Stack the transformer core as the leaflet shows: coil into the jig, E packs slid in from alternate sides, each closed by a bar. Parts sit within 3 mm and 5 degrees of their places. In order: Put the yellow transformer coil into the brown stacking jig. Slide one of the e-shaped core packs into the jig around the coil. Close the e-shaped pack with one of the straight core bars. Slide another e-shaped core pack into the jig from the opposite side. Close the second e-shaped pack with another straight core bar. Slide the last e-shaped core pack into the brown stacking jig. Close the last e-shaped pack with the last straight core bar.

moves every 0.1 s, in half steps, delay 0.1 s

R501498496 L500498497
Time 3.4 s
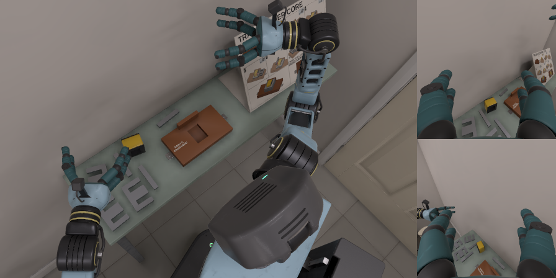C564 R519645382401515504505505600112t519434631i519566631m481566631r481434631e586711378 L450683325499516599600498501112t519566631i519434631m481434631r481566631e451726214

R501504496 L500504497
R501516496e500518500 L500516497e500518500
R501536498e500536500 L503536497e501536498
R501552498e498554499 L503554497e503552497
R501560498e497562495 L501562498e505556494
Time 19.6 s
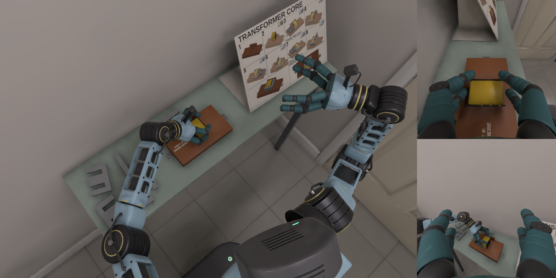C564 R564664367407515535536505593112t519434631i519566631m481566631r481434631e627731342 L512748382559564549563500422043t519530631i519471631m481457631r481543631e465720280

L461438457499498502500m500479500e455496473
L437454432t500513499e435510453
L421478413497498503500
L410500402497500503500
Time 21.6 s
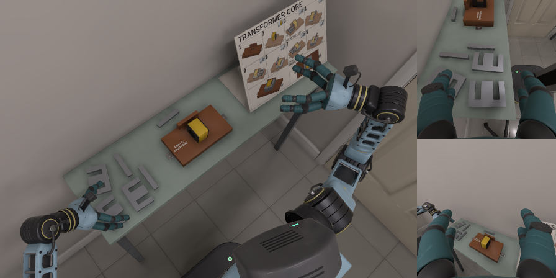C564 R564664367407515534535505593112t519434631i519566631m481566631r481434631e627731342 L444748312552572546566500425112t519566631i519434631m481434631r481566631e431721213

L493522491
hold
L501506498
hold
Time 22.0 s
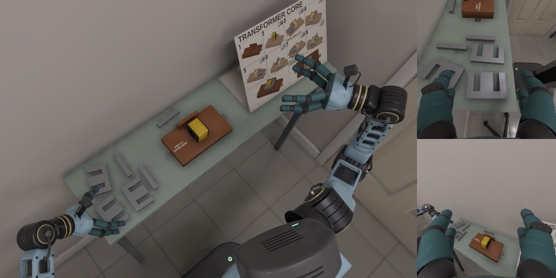C564 R564664367407515534536505593112t519434631i519566631m481566631r481434631e627731342 L442752309552573545566500425112t519566631i519434631m481434631r481566631e432721211

hold
hold
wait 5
L503520499t500497501i500504501m500504501r500496501
L501540498t500492503i500512504m500512504r500488504
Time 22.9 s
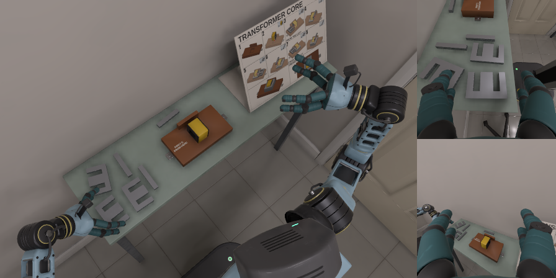C564 R564664367407515535536505593112t519434631i519566631m481566631r481434631e627731342 L442753309551573545566500425112t519566631i519434631m481434631r481566631e432721211

L501548498t500496502i500505502m500505502r500495502
L501538498499500502500t500492502i500512503m500512503r500488503
L503524499t500489502i500517503m500518503r500482503
L501514498t500488502i500519503m500519503r500481503
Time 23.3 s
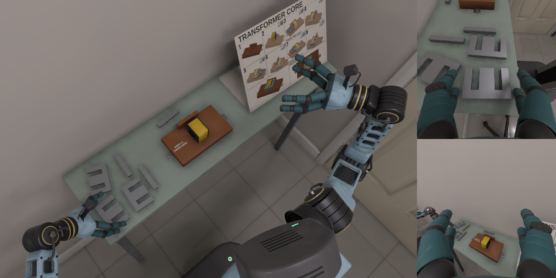C564 R564664367407515535536505593112t519434631i519566631m481566631r481434631e627731342 L442760310551573545566500425098t519558633i519444634m481443634r481557634e433723211

L501508498t500508497i500489496m500489496r500510496
Lm500487495r500513495
L501504498m500486495r500514495
Lm500493497r500506497
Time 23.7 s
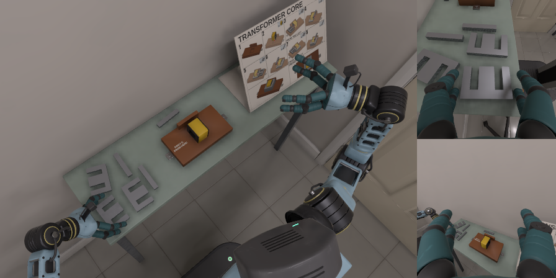C564 R564664367407515535536505593112t519434631i519566631m481566631r481434631e627731342 L442762310551573545566500425098t519559633i519445634m481441633r481559633e433724211

Lm500499500r500501500
Lm500502501r500498501
hold
Lt500494500i500506500m500507501r500493501
Lt500488500i500512500m500513500r500488500
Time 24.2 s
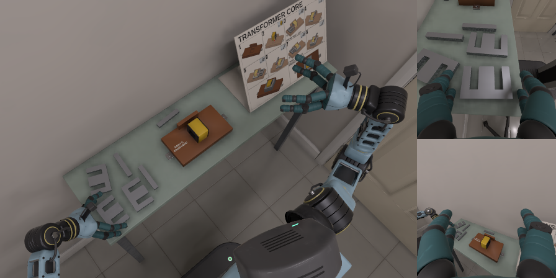C564 R564664367407515535536505593112t519434631i519566631m481566631r481434631e627731342 L442762309551573545566500425111t519564631i519436631m481435631r481565631e433724210

Lt500488500i500512500r500488500
Lt500488500i500511500m500511500r500489500
Lt500488500i500511500m500499500
Lt500488500i500511500r500502500
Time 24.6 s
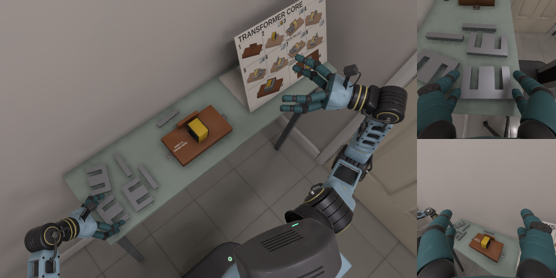C564 R564664367407515535536505593112t519434631i519566631m481566631r481434631e627731342 L442762310551573545566500425086t519551631i519448631m481446631r481555631e433724210

Lt500489500i500511500
Lt500495500i500510500
Lt500496500i500504500
Li500504500
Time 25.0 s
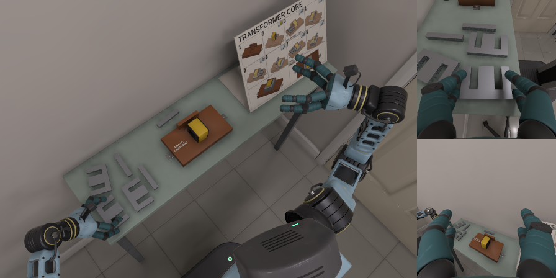C564 R564664367407515535536505593112t519434631i519566631m481566631r481434631e627731342 L442762309551573545566500425062t519538631i519460631m481443631r481556631e433724210

Lt500493499i500509499m500512502r500488502
Lt500499500i500502500m500504500r500495500
Lm500499500r500493500
Lt500490498i500515497m500517501r500483501
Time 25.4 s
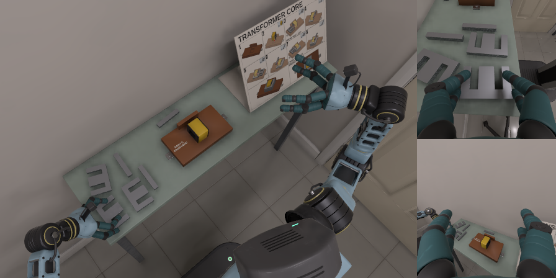C564 R564664367407515535536505593112t519434631i519566631m481566631r481434631e627731342 L442762309551573545566500425050t519533631i519467631m481446632r481554632e433724210

Lt500478494i500532490m500537499r500464499
Lt500471490i500542482m500552493r500451493
Lt500481493i500529486m500548494r500454494
Lt500520505i500473506m500522499r500481499
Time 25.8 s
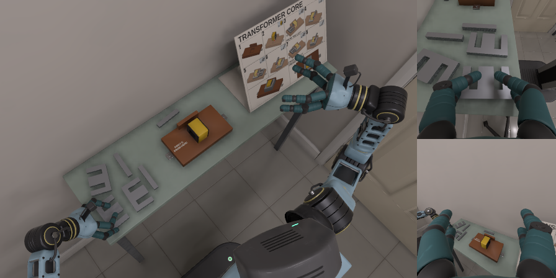C564 R564664367407515535536505593112t519434631i519566631m481566631r481434631e627731342 L442762309551573545566500425008t519515626i519491625m481446631r481552631e433724210

Lt500524507m500525499r500478499
Lt500523506m500528497r500475498
Li500484503m500531497r500471498
Lm500534496r500467497
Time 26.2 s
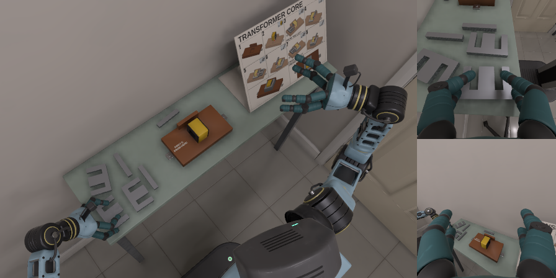C564 R564664367407515535536505593112t519434631i519566631m481566631r481434631e627731342 L442762310551573545566500425046t519532631i519470630m481447631r481553630e433724210

Lt500501500m500537496r500464497
Lm500540495r500461495
Lm500543494r500458494
Lm500545492r500455493
Lm500548492r500452492
Lm500550491r500450491
Lm500552490r500448490
Lm500554489r500446489
L501492498m500556489r500444489
L501474498m500556488r500443488
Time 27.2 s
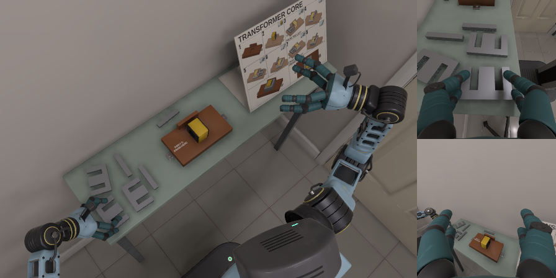C564 R564664367407515535536505593112t519434631i519566631m481566631r481434631e627731342 L442762309551573545566500425055t519536631i519465631m481448630r481553630e433724210

L504452501
L510424508
L523412522
L544412545
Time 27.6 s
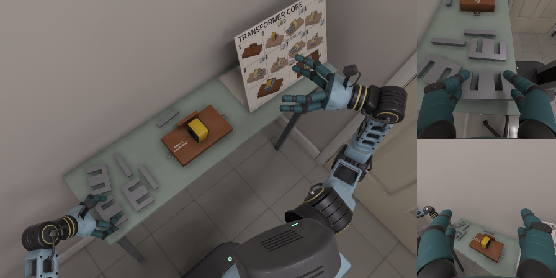C564 R564664367407515535536505593112t519434631i519566631m481566631r481434631e627731342 L442757310551574545566500425055t519536631i519465631m481448630r481552630e432722211

L565428569501502498500
L578450585
L586466592
L589474595502502501500
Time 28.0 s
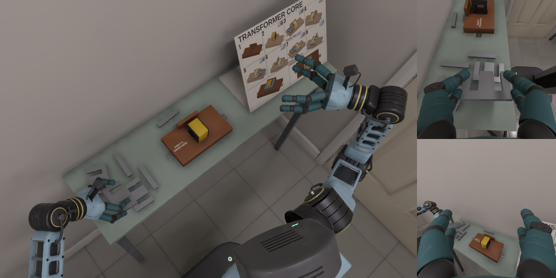C564 R564664367407515535536505593112t519434631i519566631m481566631r481434631e627731342 L450744318551573544566500425055t519536631i519465631m481448630r481552630e431722222

L591476596
L591478596
L592478594
L591476596503502499500
